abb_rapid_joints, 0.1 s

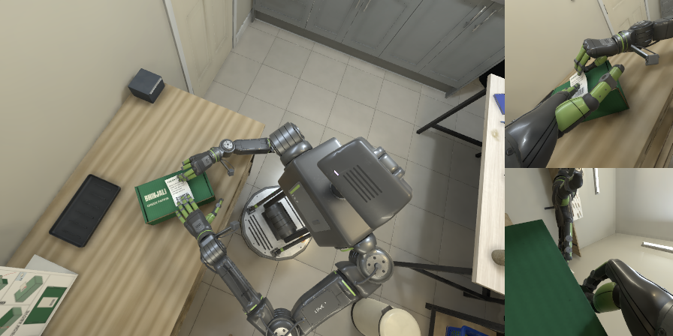R joints -27 10 30 125 115 -26 -115, 405 -355 972, 93 -15 -33, 36 43 83, 0, tips 15 41 124, 24 52 125, 8 50 125, -10 43 56, -22 42 51. L joints 76 9 -89 89 82 -41 -2, 409 -179 932, -5 -19 -98, -16 97 -18, 79, tips 115 -55 47, 27 -145 95, 5 -153 102, -18 -145 97, -40 -123 85. Torso joints 434. Base. Camera 362 -26 1885, -23 -23 -94, -86 51 9
T_ROB_R: MoveAbsJ [-27.1,9.5,30.0,124.7,114.7,-25.9,-114.6], vmax, fine, tool0;
T_ROB_R: g_MoveTo 0.0;
T_ROB_R: Set_thumb [15.3,41.2,123.7];
T_ROB_R: Set_index [24.0,52.4,124.8];
T_ROB_R: Set_middle [8.4,50.4,124.7];
T_ROB_R: Set_ring [-10.0,43.1,56.0];
T_ROB_R: Set_little [-22.1,42.3,50.8];
T_ROB_L: MoveAbsJ [76.5,9.0,-89.4,89.2,82.4,-41.0,-1.9], vmax, fine, tool0;
T_ROB_L: g_MoveTo 79.5;
T_ROB_L: Set_thumb [115.3,-54.8,46.9];
T_ROB_L: Set_index [26.9,-145.4,94.8];
T_ROB_L: Set_middle [4.8,-153.1,101.6];
T_ROB_L: Set_ring [-18.1,-144.5,97.4];
T_ROB_L: Set_little [-40.0,-122.6,85.2];
Set_torso [433.8];
Set_base [0.0,0.0,0.0];

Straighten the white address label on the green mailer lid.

T_ROB_R: MoveAbsJ [-27.1,9.4,30.0,124.7,114.7,-26.0,-114.8], vmax, fine, tool0;
T_ROB_R: Set_thumb [14.3,60.1,115.7];
T_ROB_R: Set_index [22.3,45.9,122.3];
T_ROB_R: Set_middle [5.3,39.3,118.6];
T_ROB_R: Set_ring [-10.2,43.0,55.9];
T_ROB_R: Set_little [-21.6,41.8,51.1];
T_ROB_L: MoveAbsJ [76.7,7.2,-91.0,87.7,81.6,-39.5,-2.6], vmax, fine, tool0;
T_ROB_L: g_MoveTo 79.1;
T_ROB_L: Set_thumb [115.3,-54.8,46.5];
T_ROB_L: Set_index [27.1,-147.1,92.2];
T_ROB_L: Set_middle [4.7,-153.7,101.4];
T_ROB_L: Set_ring [-18.1,-144.4,97.5];
T_ROB_L: Set_little [-40.1,-122.6,85.2];
